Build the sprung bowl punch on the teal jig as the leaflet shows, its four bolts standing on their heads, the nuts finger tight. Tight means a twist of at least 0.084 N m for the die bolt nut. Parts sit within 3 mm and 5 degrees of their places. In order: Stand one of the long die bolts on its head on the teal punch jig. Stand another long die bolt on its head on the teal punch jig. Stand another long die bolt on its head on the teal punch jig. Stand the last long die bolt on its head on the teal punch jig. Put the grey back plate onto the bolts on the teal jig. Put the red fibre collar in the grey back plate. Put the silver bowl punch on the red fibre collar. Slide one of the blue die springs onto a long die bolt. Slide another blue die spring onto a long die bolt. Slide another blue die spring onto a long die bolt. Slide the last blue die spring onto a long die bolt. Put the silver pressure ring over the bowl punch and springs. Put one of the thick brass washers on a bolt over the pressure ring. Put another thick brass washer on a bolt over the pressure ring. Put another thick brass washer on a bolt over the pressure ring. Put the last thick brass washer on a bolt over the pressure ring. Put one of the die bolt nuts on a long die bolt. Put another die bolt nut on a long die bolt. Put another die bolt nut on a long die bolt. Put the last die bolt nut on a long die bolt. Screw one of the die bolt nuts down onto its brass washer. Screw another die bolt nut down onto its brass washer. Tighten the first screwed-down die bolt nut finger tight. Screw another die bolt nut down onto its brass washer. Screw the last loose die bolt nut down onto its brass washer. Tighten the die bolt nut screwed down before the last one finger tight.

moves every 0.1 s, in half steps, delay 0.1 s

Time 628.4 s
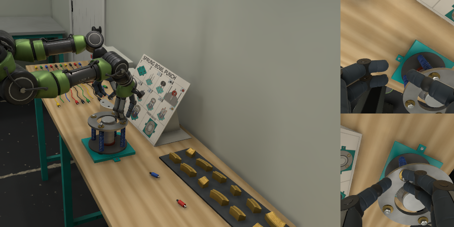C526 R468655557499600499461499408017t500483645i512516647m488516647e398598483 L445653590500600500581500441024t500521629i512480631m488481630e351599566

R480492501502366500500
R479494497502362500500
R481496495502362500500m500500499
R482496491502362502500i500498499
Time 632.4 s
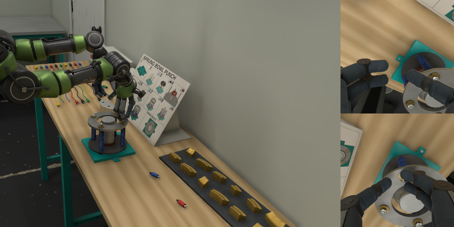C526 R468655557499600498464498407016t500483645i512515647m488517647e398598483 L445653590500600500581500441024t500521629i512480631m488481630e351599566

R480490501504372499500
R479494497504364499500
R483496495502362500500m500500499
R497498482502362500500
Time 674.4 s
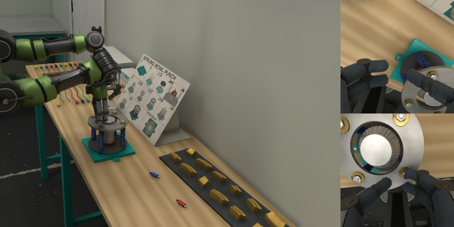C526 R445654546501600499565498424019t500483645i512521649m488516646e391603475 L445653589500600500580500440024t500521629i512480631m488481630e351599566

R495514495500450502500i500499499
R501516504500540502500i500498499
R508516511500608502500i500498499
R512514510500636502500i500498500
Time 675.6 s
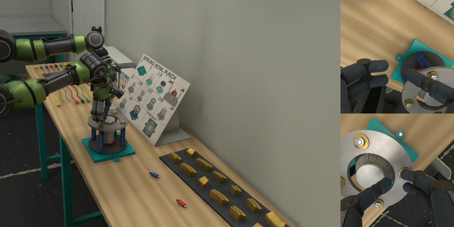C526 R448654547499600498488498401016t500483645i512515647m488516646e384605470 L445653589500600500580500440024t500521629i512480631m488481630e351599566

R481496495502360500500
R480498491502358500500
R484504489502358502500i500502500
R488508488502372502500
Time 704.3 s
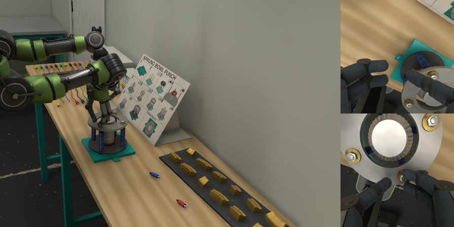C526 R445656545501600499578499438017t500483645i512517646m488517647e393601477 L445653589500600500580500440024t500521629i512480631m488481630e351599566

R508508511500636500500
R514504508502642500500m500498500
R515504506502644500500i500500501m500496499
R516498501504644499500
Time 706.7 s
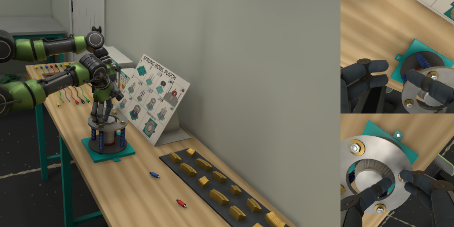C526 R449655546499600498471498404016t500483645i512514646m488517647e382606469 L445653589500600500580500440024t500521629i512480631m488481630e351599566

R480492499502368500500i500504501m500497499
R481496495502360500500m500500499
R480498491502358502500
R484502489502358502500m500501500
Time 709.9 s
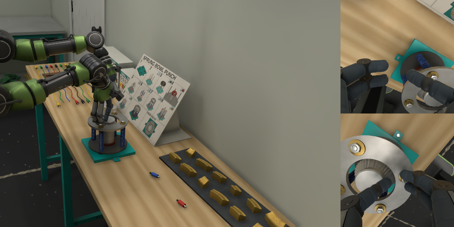C526 R449655546499600498471498404016t500483645i512514646m488518647e382606470 L445653589500600500580500440024t500521629i512480631m488481630e351599566

R480492499502368500500i500503501m500497500
R481494495502360500500m500499499
R481496493502358502500i500502500
R484502489502358502500
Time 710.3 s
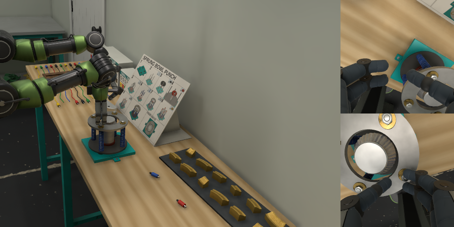C526 R445655546501600499548498412017t500483645i512518648m488515646e389604473 L445653589500600500580500440024t500521629i512480631m488481630e351599566

R485506486502366502500i500499499m500501500
R490506490500404502500
R493502493500448502500i500497499
R493502497
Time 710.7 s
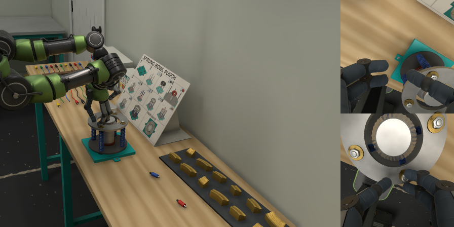C526 R444656544501600500590500456018t500483645i512519647m488516646e395600479 L445653589500600500580500440024t500521629i512480631m488481630e351599566

Ri500496499
Ri500496499
Ri500496500
R500504500498528500500
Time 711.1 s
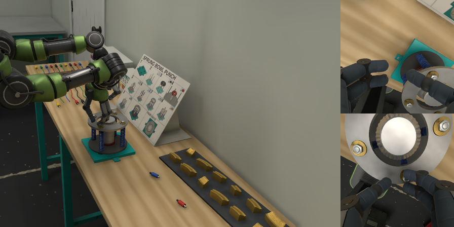C526 R444656544500600500591500459017t500483645i512517646m488516646e395600479 L445653589500600500580500440024t500521629i512480631m488481630e351599566

R505510505498572500500i500496500
R510512508500612500500
R512512510500636500500m500501501
R514510508500644500500i500501501
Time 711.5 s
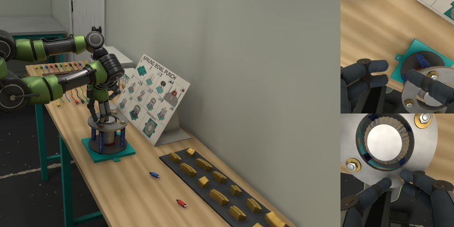C526 R445656546501600499559499419014t500483645i512512645m488515646e390603475 L445653589500600500580500440024t500521629i512480631m488481630e351599566

R515510506502646500500i500503501
R517506503502646500500i500504502
R516502499504644499500i500505502m500502502
R510496500i500506502m500503502
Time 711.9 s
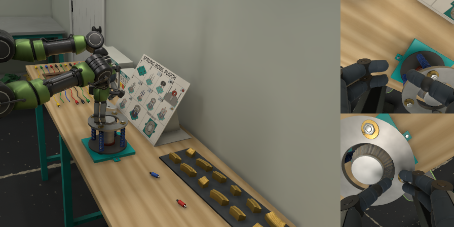C526 R448656546499600497479497402014t500483645i512512646m488515646e383605470 L445653589500600500580500440024t500521629i512480631m488481630e351599566

R498492500504506497500i500506502
R488490502504424497500i500506502
R482492499502376500500m500501501
R479494497502362500500m500499500
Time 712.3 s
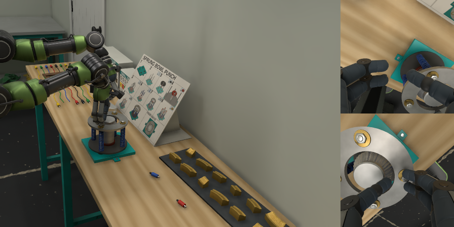C526 R447655546500600498498498400018t500483645i512518648m488517648e384605470 L445653589500600500580500440024t500521629i512480631m488481630e351599566

R481496493502358500500i500502500m500499499
R482500491502358502500i500500499
R486504488502358502500
R490508492i500498499
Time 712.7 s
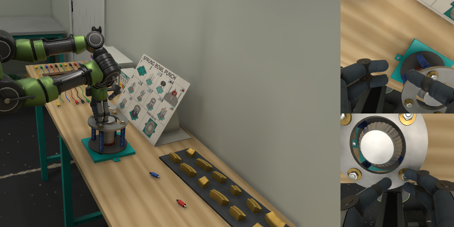C526 R445655545501600499573499431018t500483645i512520647m488516647e392602476 L445653589500600500580500440024t500521629i512480631m488481630e351599566

R498512500500496502500i500497499
R503512508500580502500i500496499
R510512510500626500500
R512510508500642500500i500497500m500500501
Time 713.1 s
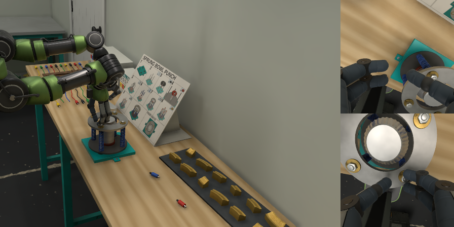C526 R445656546501600499559499419017t500483645i512516646m488516646e390603475 L445653589500600500580500440024t500521629i512480631m488481630e351599566

R515510506502644500500
R515506504502646500500
R516500499504646499500
R510494500504596499500i500503502m500498500
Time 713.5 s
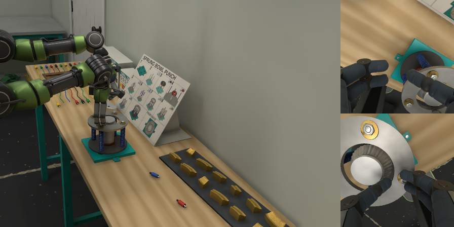C526 R448656546499600497479497402016t500483645i512513645m488518647e383605470 L445653589500600500580500440024t500521629i512480631m488481630e351599566

R498490502504506499500i500504502m500497500
R487488504504422499500i500504502
R480492503502376500500i500503501m500496499
R480494499504362499500i500502501m500499500
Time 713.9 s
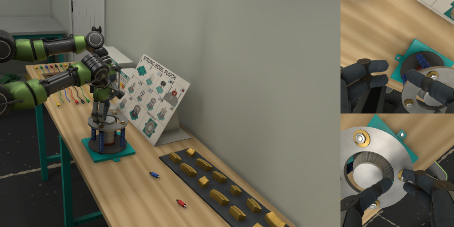C526 R447655546499600498498498400017t500483645i512517648m488515647e384605470 L445653589500600500580500440024t500521629i512480631m488481630e351599566

R481496495504358499500
R482500491502358500500i500499499m500501500
R485504486502358500500i500497499
R490510492500408502500i500496498
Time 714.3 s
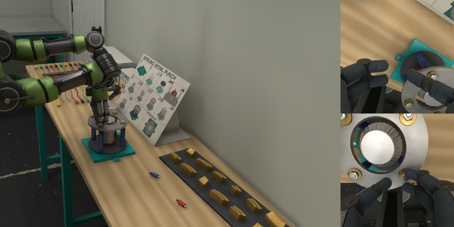C526 R445655545501600499573499431018t500483645i512519648m488515647e392602476 L445653589500600500580500440024t500521629i512480631m488481630e351599566

R498512500500496502500i500496499
R505512507498580502500i500496499
R510510508500626500500i500496499
R512508508500642500500
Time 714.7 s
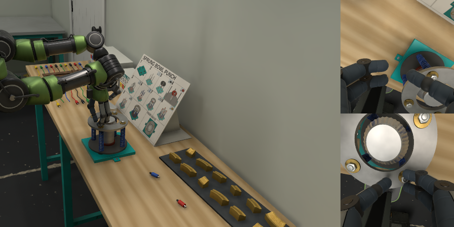C526 R445656546501600499559499419016t500483645i512515646m488516646e390603475 L445653589500600500580500440024t500521629i512480631m488481630e351599566

R514508508502644500500
R517504505502646500500
R518498501502646500500i500502501
R510492500504596497500i500504502
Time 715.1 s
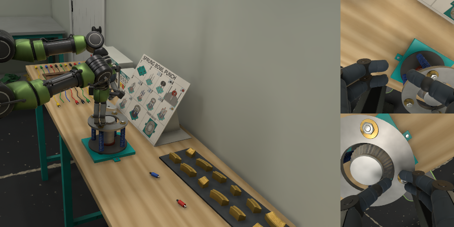C526 R448657546499600497479497402015t500483645i512511645m488518647e383605470 L445653589500600500580500440024t500521629i512480631m488481630e351599566

R498486502504506497500i500506502m500497499
R486486502504422497500i500506502m500496499
R482490501502376500500i500505501m500496499
R479494497502362500500i500503501m500498500
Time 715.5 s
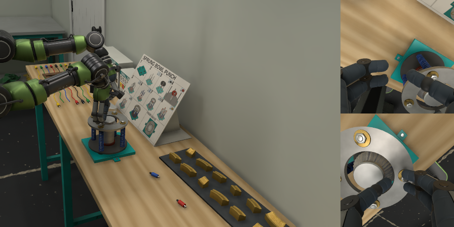C526 R447655546500600498498498400016t500483645i512516647m488515646e384605470 L445653589500600500580500440024t500521629i512480631m488481630e351599566

R481496495502358500500m500501500
R482500491502358502500m500501500
R485506486502358502500
R490510490500408502500i500499500
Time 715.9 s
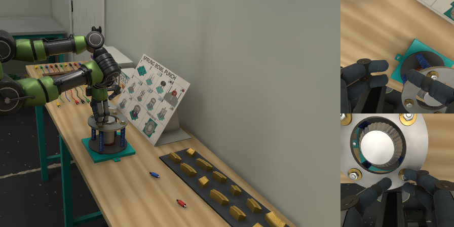C526 R445655545501600499573499431018t500483645i512519647m488516646e392602476 L445653589500600500580500440024t500521629i512480631m488481630e351599566

R496512501500496502500i500498499
R503512508500580502500i500497499
R508510511500626500500
R512510508500642500500i500497500m500500501
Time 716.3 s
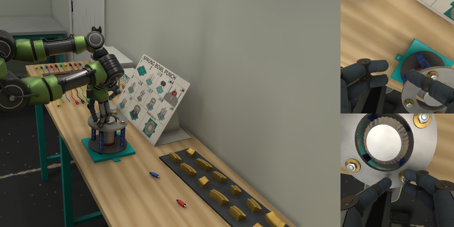C526 R445656546501600499559499419017t500483645i512517646m488516646e390603475 L445653589500600500580500440024t500521629i512480631m488481630e351599566

R515508507502644502500
R517506503502646500500
R516500501504646499500m500500501
R510494500504594497500i500501501m500499501
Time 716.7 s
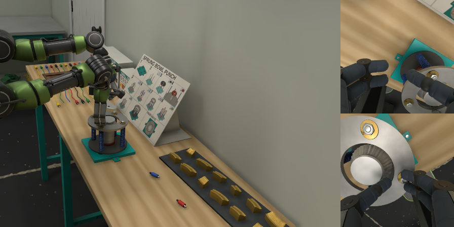C526 R448656546499600497479497402016t500483645i512513646m488518647e383605470 L445653589500600500580500440024t500521629i512480631m488481630e351599566

R498490502504506499500
R487488504504424499500i500503501m500497500
R480492501502378500500i500502501
R480494499504362499500
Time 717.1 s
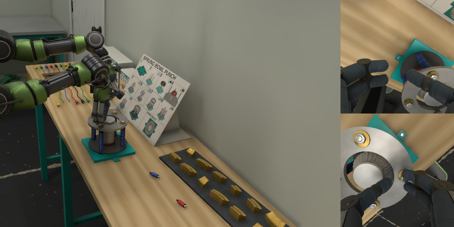C526 R447655546499600498497498400017t500483645i512517647m488516647e384605470 L445653589500600500580500440024t500521629i512480631m488481630e351599566

R481496495502358500500m500500499
R482498491502358500500
R484504489502358500500i500497499
R488510492
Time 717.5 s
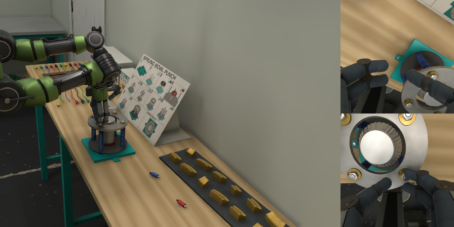C526 R445655545501600499572499431018t500483645i512519648m488516647e391602476 L445653589500600500580500440024t500521629i512480631m488481630e351599566

R498514500500496502500i500496498
R505512507498580502500i500496498
R510510508500626502500i500496499
R512508508500640502500
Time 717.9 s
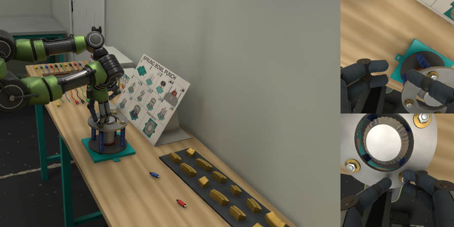C526 R445656546501600499559499419016t500483645i512515646m488517646e390603475 L445653589500600500580500440024t500521629i512480631m488481630e351599566

R515508507502644500500m500499501
R517504505502646500500
R518498501502646500500i500503501
R514494500504620497500i500505502m500496499
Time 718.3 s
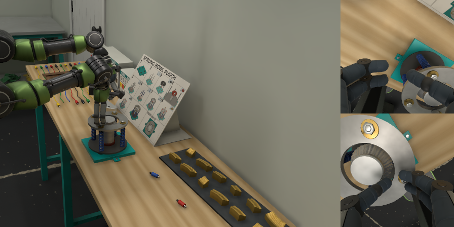C526 R448657546499600498479497402015t500483645i512511645m488519648e383605470 L445653589500600500580500440024t500521629i512480631m488481630e351599566

R508494501504576497500i500506502
Ri500507503m500495499
Rm500494499
Ri500504502
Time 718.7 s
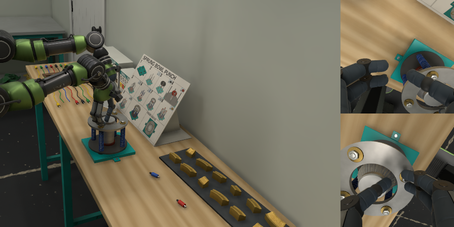C526 R450656546499600499449499414017t500483645i512515647m488517647e381606469 L445653589500600500580500440024t500521629i512480631m488481630e351599566

Ri500504501m500496499
hold
R496500499502480498500
R490496500500436500500
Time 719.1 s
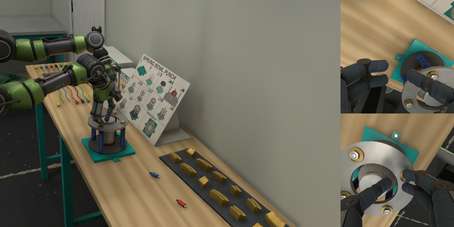C526 R449656547499600499451499413016t500483645i512517647m488514646e381606469 L445653589500600500580500440024t500521629i512480631m488481630e351599566

R484492499500394500500m500500499
R482492499500368500500i500502500m500502500
R480494499502360500500
R481496495502358500500i500499499m500503501
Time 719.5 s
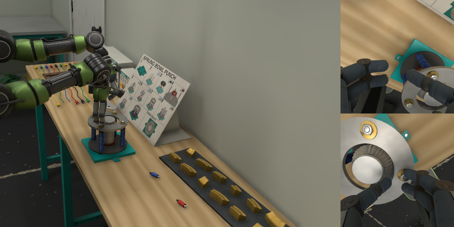C526 R446655546500600498516498401017t500483645i512519647m488514646e386605471 L445653589500600500580500440024t500521629i512480631m488481630e351599566

R483500493502358502500i500497499
R485504486502358502500i500496499
R488508490502400502500
R496512499500488502500i500495499
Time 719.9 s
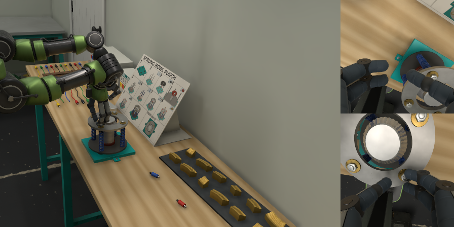C526 R444656545501600500582499442018t500483645i512518647m488516647e393601477 L445653589500600500580500440024t500521629i512480631m488481630e351599566

R503512508498572502500i500496499
R510510510498622500500i500495499
R512510510500640500500
R515510507502644500500
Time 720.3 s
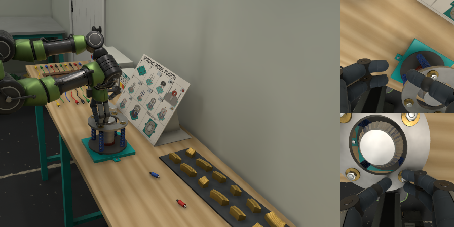C526 R446656546501600498543498410016t500483645i512513645m488517646e389603474 L445653589500600500580500440024t500521629i512480631m488481630e351599566

R517506505502646500500i500500501m500499501
R516500501504646499500i500502502
R510494500504602497500i500505502m500497500
R498490502504516497500i500506502m500495499
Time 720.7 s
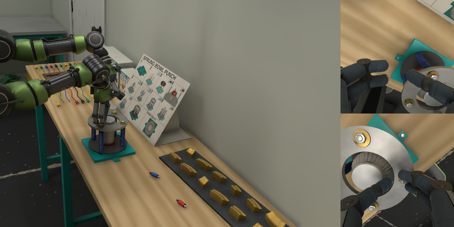C526 R449656546499600498465498406016t500483645i512511645m488519648e382606469 L445653589500600500580500440024t500521629i512480631m488481630e351599566

R488488502504432499500i500507502
R482490501502380500500i500506502m500495499
R479494497502362500500
R481496495502358500500i500504501m500500499
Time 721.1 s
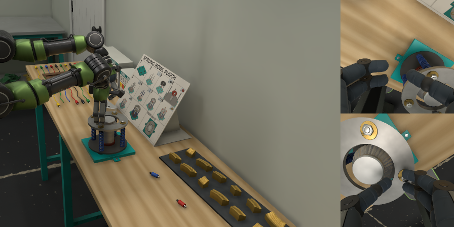C526 R447655546500600498516498401016t500483645i512517647m488514647e386605471 L445653589500600500580500440024t500521629i512480631m488481630e351599566

R482498491502358500500m500501500
R483504487502358502500i500501500m500502500
R488508490502400502500i500498499
R496512499500488502500i500497499
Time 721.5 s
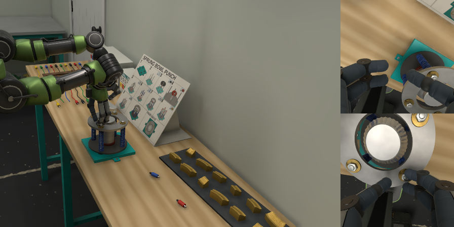C526 R444656545501600500582499442018t500483645i512520648m488516646e393601477 L445653589500600500580500440024t500521629i512480631m488481630e351599566

R505514507498572502500i500496499
R510510510498622500500i500496499
R512510508500640500500
R514508508502644500500i500498500
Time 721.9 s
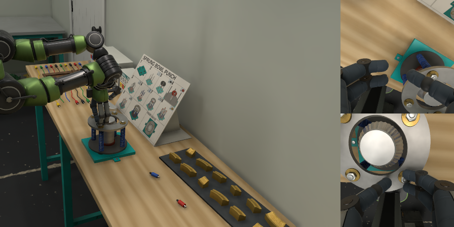C526 R446657546501600498543498410016t500483645i512515646m488516646e389603474 L445653589500600500580500440024t500521629i512480631m488481630e351599566

R515504504504646499500m500500501
R516498501504646499500i500500501
R513492502504602497500m500497500
R501488504504516497500i500503502m500496500
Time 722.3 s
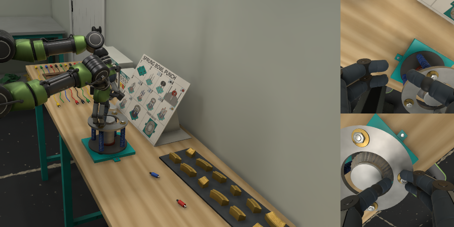C526 R449657546499600498465498406017t500483645i512513646m488519647e382606469 L445653589500600500580500440024t500521629i512480631m488481630e351599566

R489486504504432497500i500504502m500495499
R482490501502380500500m500495499
R482494499502362500500m500496499
R481496495502358500500i500501500
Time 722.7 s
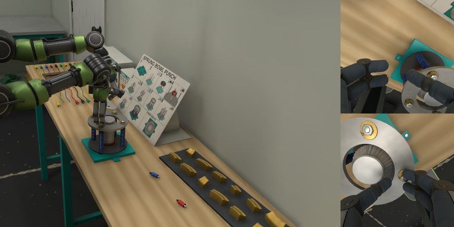C526 R447655546500600498516498401016t500483645i512517648m488515647e386605471 L445653589500600500580500440024t500521629i512480631m488481630e351599566

R482498491502358500500m500500499
R483504487500358502500i500499499m500502500
R488508490500400502500
R496512499500486502500i500497498
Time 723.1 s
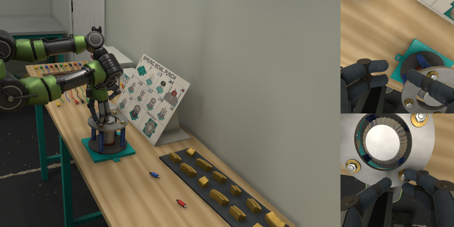C526 R444656545501600500582499442017t500483645i512518647m488515646e393601477 L445653589500600500580500440024t500521629i512480631m488481630e351599566

R503514508500572502500i500497499
R510512510500622500500
R512510510500640502500m500501501
R515510507502644500500i500498500
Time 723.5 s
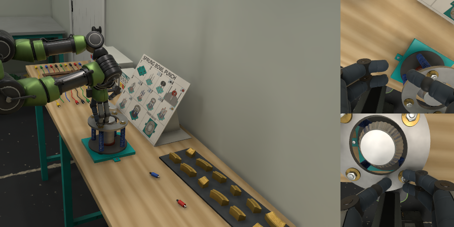C526 R446656546501600498543498410016t500483645i512516646m488515645e389603473 L445653589500600500580500440024t500521629i512480631m488481630e351599566

R517508503502646500500m500502502
R518504501502646500500
R512498500504604499500m500502502
R500492502504516497500
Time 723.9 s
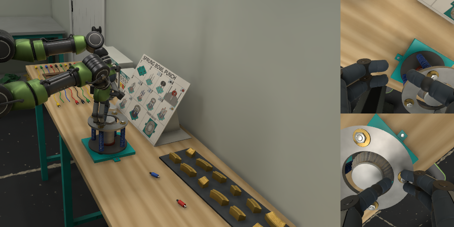C526 R449656546499600498465497406016t500483645i512514646m488517647e383606470 L445653589500600500580500440024t500521629i512480631m488481630e351599566

R488490502504430497500i500502501
R480492501504380499500i500502501
R479494497504362499500m500499500
R481496495502358500500
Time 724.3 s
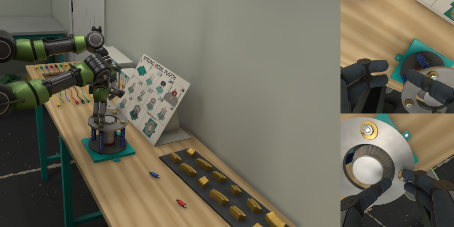C526 R447655546500600498516499401017t500483645i512516647m488517647e386605471 L445653589500600500580500440024t500521629i512480631m488481630e351599566

R482498491502358500500m500499499
R484504489500358502500
R488508490500400502500
R496514499500488502500
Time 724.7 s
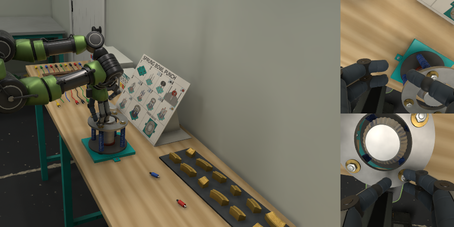C526 R444656545501600500582499442018t500483645i512518647m488516647e393601477 L445653589500600500580500440024t500521629i512480631m488481630e351599566

R503514506500572502500i500497499
R508514509500624500500
R512512510500640502500i500498500m500500501
R514510508502644502500
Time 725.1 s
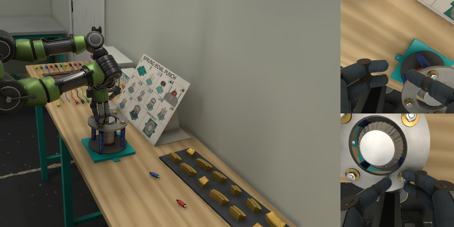C526 R446656546501600498542498409016t500483645i512515646m488517646e389603473 L445653589500600500580500440024t500521629i512480631m488481630e351599566

R515508504502644500500
R516500499502646500500i500502501
R510494500504604497500m500497500
R499488504506516497500i500505502m500496500
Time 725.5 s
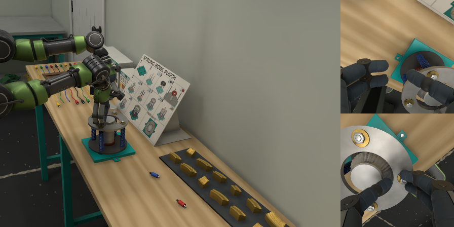C526 R449657546499600498465497406017t500483645i512513645m488519647e382606469 L445653589500600500580500440024t500521629i512480631m488481630e351599566

R489486504504432497500
R482490501502380500500i500504501m500495499
R482494499502362500500i500502501
R481496495502358500500m500500499
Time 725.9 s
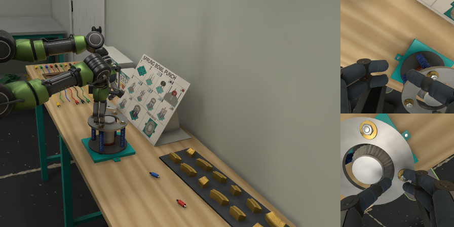C526 R447655546500600498516498401017t500483645i512518647m488515647e386605471 L445653589500600500580500440024t500521629i512480631m488481630e351599566

R483500493502358502500i500499500m500501500
R483504487502358502500
R488506488500378502500i500497499m500501500
R490506492500422502500i500496499
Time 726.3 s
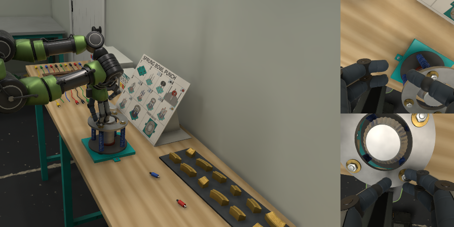C526 R444656545501600500583499444018t500483645i512519648m488515647e393601477 L445653589500600500580500440024t500521629i512480631m488481630e351599566

Ri500496499
hold
Ri500495498
Ri500494498
